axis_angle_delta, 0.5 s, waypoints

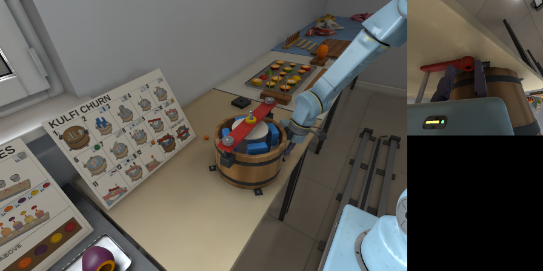R 395 -221 22, 16 20 -97, -78 62 0, 37. Base. Camera 243 393 564, 52 -59 -62, -78 -62 -6

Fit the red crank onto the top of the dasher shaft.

position: 0.0 0.0 -0.1; rotation: 0.61 0.77 -0.17 0.1; gripper: 0.0
base: 0.0 0.0 0.0
